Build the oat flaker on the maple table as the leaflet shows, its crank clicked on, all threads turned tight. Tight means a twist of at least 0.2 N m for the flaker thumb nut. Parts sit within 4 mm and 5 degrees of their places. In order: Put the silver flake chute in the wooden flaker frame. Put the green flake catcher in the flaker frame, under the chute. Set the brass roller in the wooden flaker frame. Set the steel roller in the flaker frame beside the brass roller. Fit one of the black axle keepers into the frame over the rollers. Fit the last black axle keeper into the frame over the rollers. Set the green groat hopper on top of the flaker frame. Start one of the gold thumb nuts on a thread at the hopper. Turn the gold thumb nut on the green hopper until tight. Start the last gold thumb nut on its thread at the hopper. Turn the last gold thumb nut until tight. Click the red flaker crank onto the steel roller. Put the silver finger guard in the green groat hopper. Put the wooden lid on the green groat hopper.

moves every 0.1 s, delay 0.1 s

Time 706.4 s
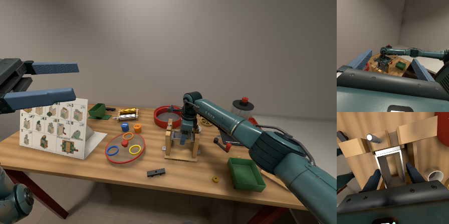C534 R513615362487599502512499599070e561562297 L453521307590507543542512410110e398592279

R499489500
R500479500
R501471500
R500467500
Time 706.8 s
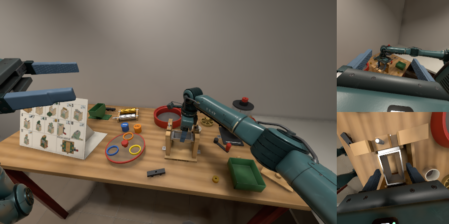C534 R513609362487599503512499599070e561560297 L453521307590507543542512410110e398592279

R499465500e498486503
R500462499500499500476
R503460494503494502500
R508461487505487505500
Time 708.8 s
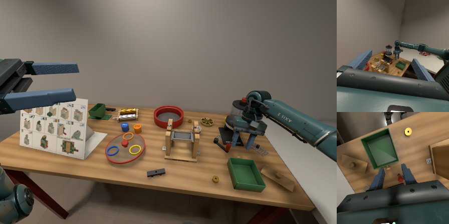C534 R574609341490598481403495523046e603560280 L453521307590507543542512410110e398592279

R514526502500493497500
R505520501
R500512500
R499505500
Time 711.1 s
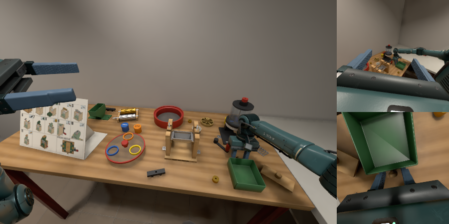C534 R581637343499598480401502513037e597569281 L453521307590507543542512410110e398592279

hold
hold
hold
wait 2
R500489500
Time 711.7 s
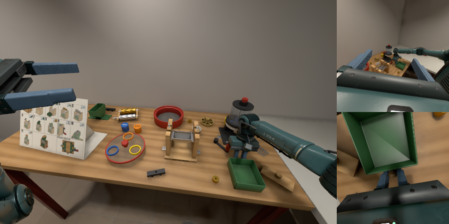C534 R581637343499598480401502513021e597569281 L453521307590507543542512410110e398592279

R500477500
R499466501
R495459500500502501500
R484457494499511502500
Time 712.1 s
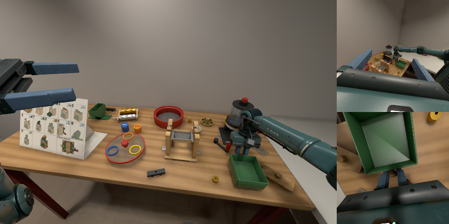C534 R581630343500598480401502513021e599566281 L453521307590507543542512410110e398592279

R473460486498520504500
R464463482498526506500
R460467480498529507500
R457467480497532507500
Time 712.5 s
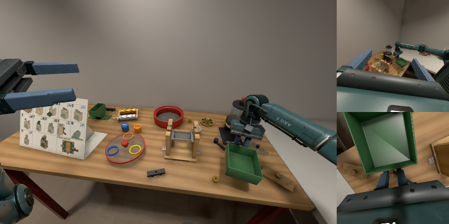C534 R570610338489598481408497539021e604562278 L453521307590507543542512410110e398592279

R457466482497532507500
R457464483498532508500
R459464485498532508500
R460464487498533508500e502501498
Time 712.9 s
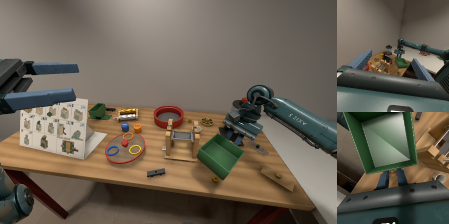C534 R551595329470595489438490578021e608562275 L453521307590507543542512410110e398592279

R462465488498533507500
R467468490497533507500
R472471491497534506500
R478477492497534505500
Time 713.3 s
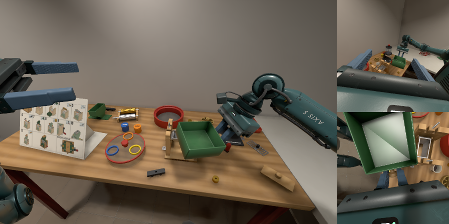C534 R535579324458591505485488598021e609560274 L453521307590507543542512410110e398592279

R482481493497535505500
R488488495496535504500
R492494495495534503500
R497500496495534502500
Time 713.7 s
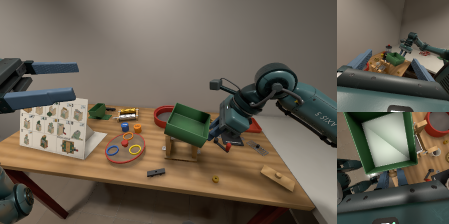C534 R527571320460589523538493592021e609557276 L453521307590507543542512410110e398592279

R503505496495535500500
R508510496494535500500
R511514495493534500500
R513517493492534499500
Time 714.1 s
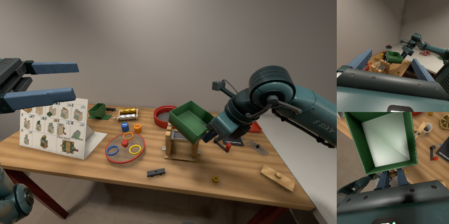C534 R528573319474590534579500561021e607555278 L453521307590507543542512410110e398592279

R513518491493535499500e498498502
R513517489493535499500e501487501
R513516487493534499500e502483501
R513516486493534499500e502483501
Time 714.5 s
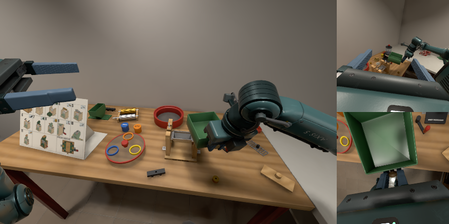C534 R534581315493594532599503512021e607554278 L453521307590507543542512410110e398592279

R511516485493533499500e502480501
R508512487495527499500e501486501
R505508490497520500500e499492501
R503505494498511500500e500491500
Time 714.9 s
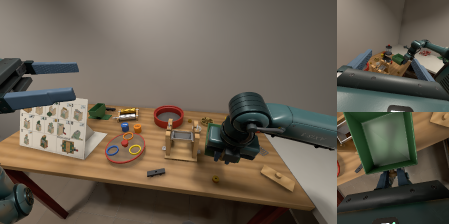C534 R539588309507597522594501465021e607547279 L453521307590507543542512410110e398592279

R501502497499505500500e501492500
R500500499
hold
hold
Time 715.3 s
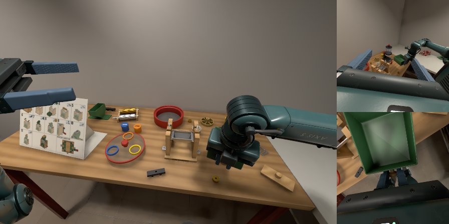C534 R539589307509598519589501455021e607543279 L453521307590507543542512410110e398592280

hold
hold
R492508500500497500500
R483518500500493500500
R476527499499489500500
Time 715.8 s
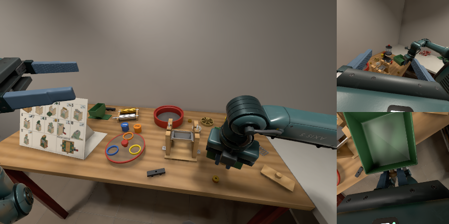C534 R538590307509598519590501456021e606544280 L453521307590507543542512410110e398592280

R471532499499486501500
R469534499499485501500
R470534499499486501500
R469535499499486501500
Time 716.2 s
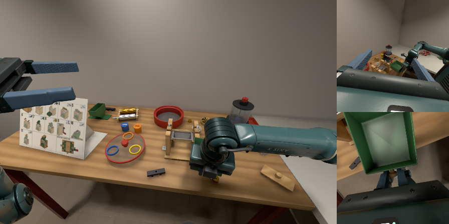C534 R526604307504598518597501475021e598552285 L453521307590507543542512410110e398592280

R470534499499486501500
R476530502499488501500
R482527506500491501500
R491523511
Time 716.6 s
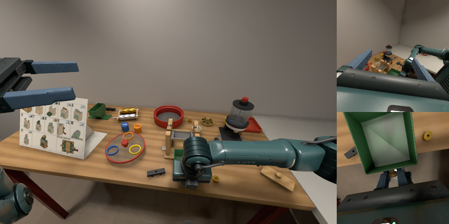C534 R513619307499599516600501495021e588560289 L453521307590507543542512410110e398592279

R498518514
R501511515e498501500
R502505513e500496501
R503501510e502497500
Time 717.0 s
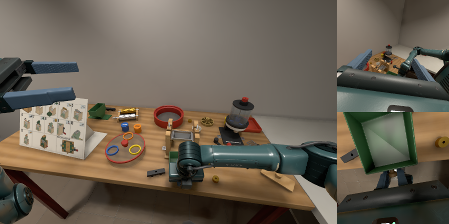C534 R510627311498599516600502499021e585564290 L453521307590507543542512410110e398592279

R504500507
R504499507500501500500
R502499508500503500500
R500499509501505500500
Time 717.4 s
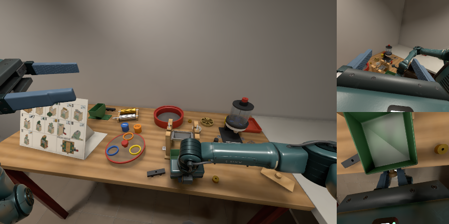C534 R512628316498599516600503500021e586563290 L453521307590507543542512410110e398592279

R498499509501505500500
R497500509500505499500
R497500508500505499500
R499499505
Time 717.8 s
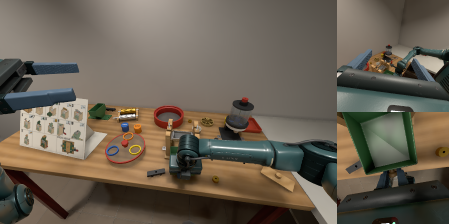C534 R510628320498599516600503494021e583564291 L453521307590507543542512410110e398592279

R501499501501502500500
R501499500
hold
R501500502
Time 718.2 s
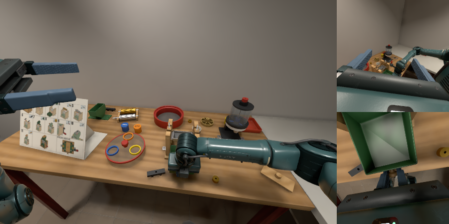C534 R510628321498599516600503491021e583564291 L453521307590507543542512410110e398592279

R500500509501502499500
R499501517501503499500
R499501522501503500500
R499501524502502500500
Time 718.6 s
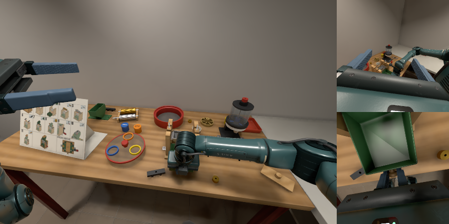C534 R510629325500599517599502489021e581564292 L453521307590507543542512410110e398592279

R501501525503501500500
R502502525
R503503523503500500500
R502504519504500500500
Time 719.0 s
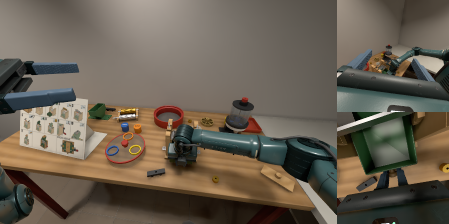C534 R510630336500598519599502487021e577564293 L453521307590507543542512410110e398592279

R502505515504500499500
R502505513504500499500
R502504511
R501502508
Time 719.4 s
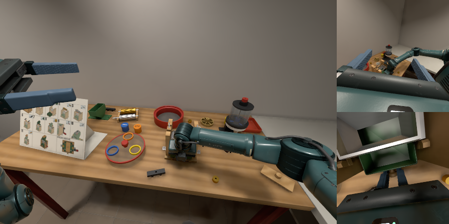C534 R511632343501597524599502487021e575564293 L453521307590507543542512410110e398592279

R501500506
hold
hold
R502500505501500500521
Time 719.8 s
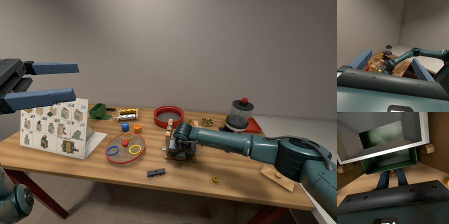C534 R511633345501597524599502487021e574565294 L453521307590507543542512410110e398592280

hold
hold
hold
hold
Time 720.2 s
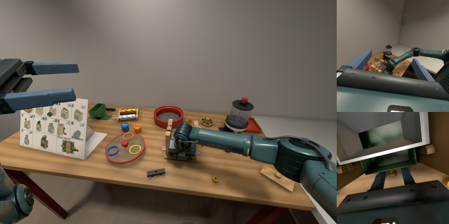C534 R511633344501597524599502488042e574565294 L453521307590507543542512410110e398592280

hold
R502497500
R500493491
R498487483
R498478483
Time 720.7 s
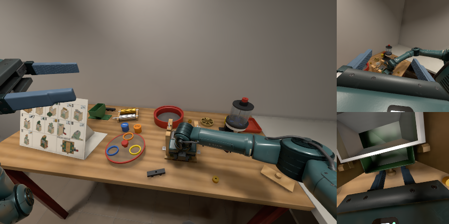C534 R511631343501597525599502487042e576564293 L453521307590507543542512410110e398592279

R502469486500502501500
R509465488500507504500
R521471486500514507516
R534485479499522510500
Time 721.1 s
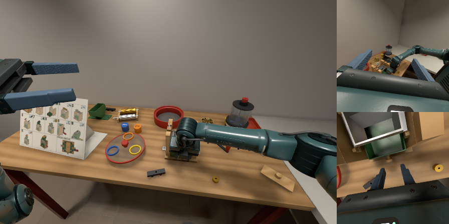C534 R512619336499597525598505482042e582559292 L453521307590507543542512410110e398592279

R541493477499527512500e549501472
R544491480500528513500
R542483487500526513500
R539474496500524512500
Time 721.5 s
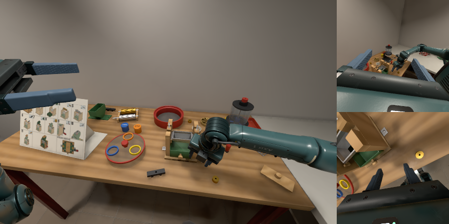C534 R529613327492596527582522448058e603559281 L453521307590507543542512410110e398592279

R535467504500521511500
R530462510501518510500
R526459514501515509500
R526458516501514508500
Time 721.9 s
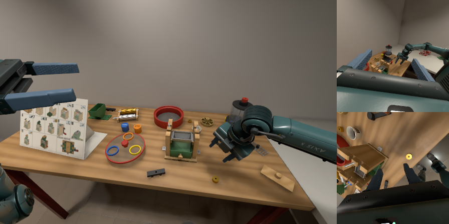C534 R545599328484593532556535425058e616555268 L453521307590507543542512410110e398592279

R526459517501514508500
R525459517501514508500
R525460516501513508500e506484493
R525461515501512508500
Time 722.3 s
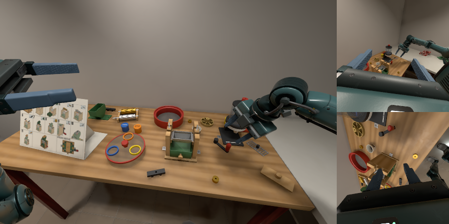C534 R557580335480591537533542415058e620549263 L453521307590507543542512410110e398592279

R521468512501510506500
R515477509501508504500
R508487506501505503500
R503495503
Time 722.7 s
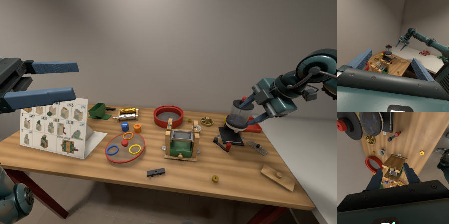C534 R565566340477588541517545412058e621543261 L453521307590507543542512410110e398592279

hold
hold
hold
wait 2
B501502501
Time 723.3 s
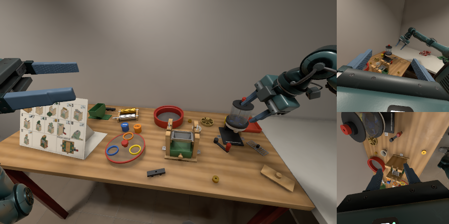C534 R567564341477588542513546412058e621543261 L453521307590507543542512410110e398592279

B502504502
B504507504
B506510506
B508513507
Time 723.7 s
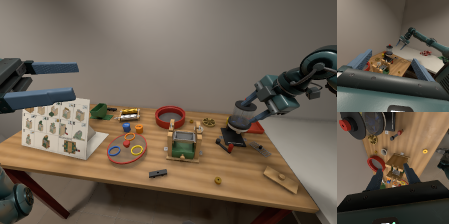C534 R567564341477588542513546412058e622543261 L453521307590507543542512410110e398592279

B510516509
B512519511
B513521512
B514523513
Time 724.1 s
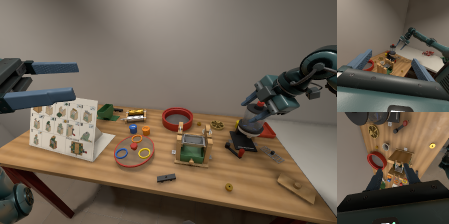C534 R567564341477588542513546412058e621543262 L453521307590507543542512410110e398592280

B516526514
B517528515
B518530517
B519532518
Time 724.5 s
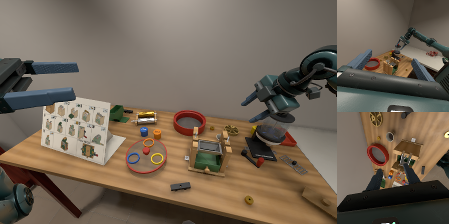C534 R567564341477588542513546412058e623543259 L453521307590507543542512410110e400592279

B520533519
B521535520
B521536520
B522537520
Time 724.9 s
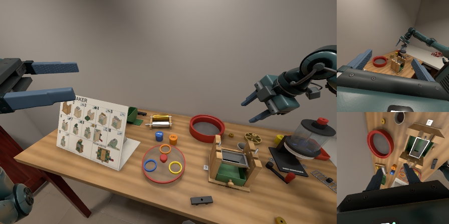C534 R567564341477588542513546412058e624543259 L453521307590507543542512410110e400592279

B523538521
B523538522
B523539522
B524539522
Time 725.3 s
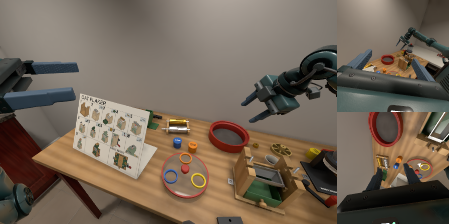C534 R567564341477588542513546412058e621543261 L453521307590507543542512410110e398592279

B524539522
R500500500 B523538522
B522537521
B522537521
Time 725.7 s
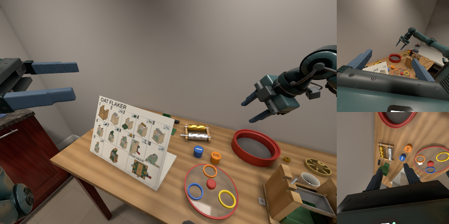C534 R567564341477588542513546412058e624543259 L453521307590507543542512410110e400592278

B522537520
B521535519
B521534519
B519532519
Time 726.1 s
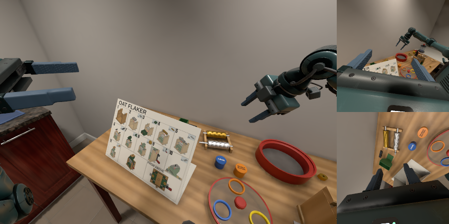C534 R567564341477588542513546412058e624543259 L453521307590507543542512410110e400592279

B518530517
B517528515
B516526514
B514523514
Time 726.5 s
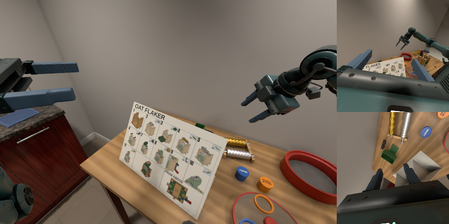C534 R567564341477588542513546412058e623543260 L453521307590507543542512410110e399592279

B513521513
B512519511
B510516509
B508513507
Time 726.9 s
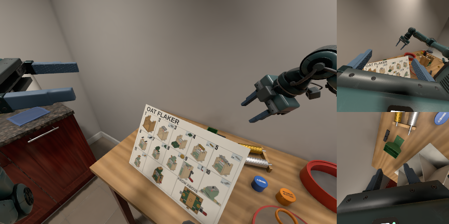C534 R567564341477588542513546412058e622543261 L453521307590507543542512410110e398592279

B506511506
B505508504
B503505503
hold
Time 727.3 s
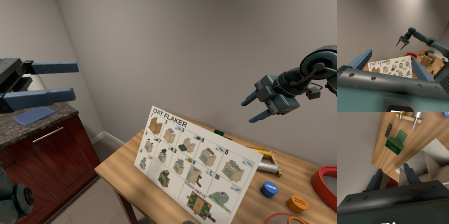C534 R567564341477588542513546412058e622543261 L453521307590507543542512410110e398592279

hold
hold
hold
hold
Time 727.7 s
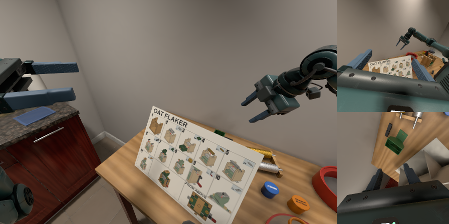C534 R567564341477588542513546412058e621543261 L453521307590507543542512410110e398592280

hold
hold
R507508502498502499500
R515518504495504499500
R523529507493506498500
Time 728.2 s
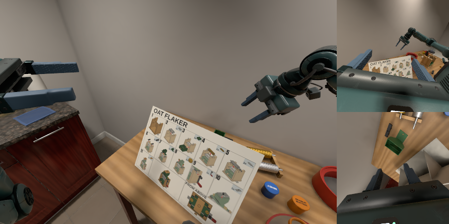C534 R568565342478588542512545412058e621543261 L453521307590507543542512410110e398592279

R529535508491508497500
R531538508490509497500
R532540508490509497500
R532539508490509497500
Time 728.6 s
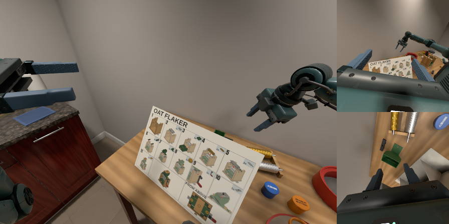C534 R580580345485594531503532405058e621547262 L453521307590507543542512410110e398592279

R532539508489509496500
R532538508489510496500
R533539508489510496500
R532538507490510497500
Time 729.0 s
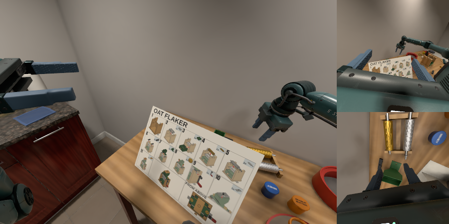C534 R594598349493598517490516402058e617551267 L453521307590507543542512410110e398592279

R531538506490509497500
R524536505492507497500
R516535504495505497500
R508528502498503498500
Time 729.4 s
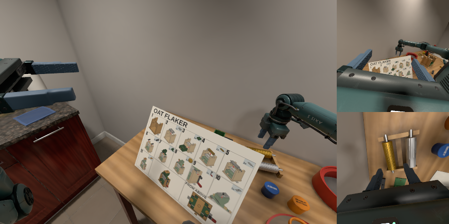C534 R606612352498600503479503402058e609555275 L453521307590507543542512410110e398592279

R502518501
R500510500
R500504500
R500501501
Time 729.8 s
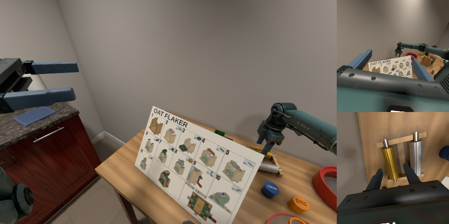C534 R609624352500600500475500403058e606559278 L453521307590507543542512410110e398592279

hold
hold
hold
R501508502500501501500
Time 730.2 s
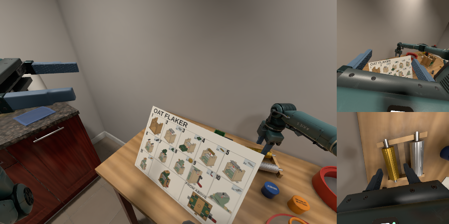C534 R609624352500600500475500403058e606559278 L453521307590507543542512410110e398592279

R501516503500502501500
R500520503
R500519502500501500500
R500516501
